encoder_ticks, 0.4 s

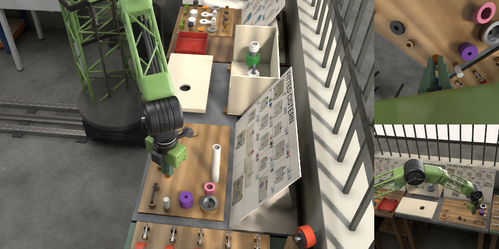R joints 18 69 60 0 50 -125, 1057 -319 868, 0 0 -100, 95 30 0, 8. Torso joints 783. Base. Camera 1702 -682 1819, -58 39 -71, 58 82 -2
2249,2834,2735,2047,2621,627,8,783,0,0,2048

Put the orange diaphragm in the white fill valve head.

2223,2751,2829,2046,2612,654,0,783,0,0,2048
